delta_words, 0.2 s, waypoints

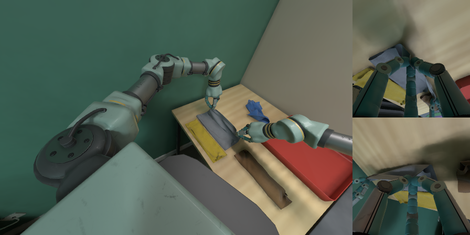R 329 522 321, -23 86 45, -48 31 -82, 0, tips 0 -7 148, 4 5 146, -6 7 148. L 226 521 521, 16 98 -12, 85 -8 52, 1, tips 0 7 148, 8 -6 148, -8 -5 148. Base. Camera 592, 0 77 64, 100 0 0

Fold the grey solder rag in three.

R left 6 up 2 near 4 tipaway 4 ccw 10 tipright 4t500513493i489491492m514488490 L left 6 up 2 near 3 tipnear 1 cw 5 open 1t500485492i484510490m516510489 B500500500
